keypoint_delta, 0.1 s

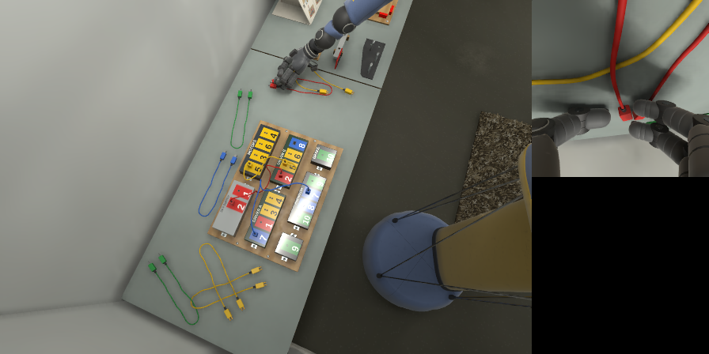R -7 1143 827, -67 73 -12, -7 -22 -97, 24, tips 0 -24 159, 15 23 160, -15 22 160. Base. Camera 2005, -5 95 32, 100 5 0

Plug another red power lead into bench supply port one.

R501494501501502503500499495t500500500i500500500m500500500 B500500500
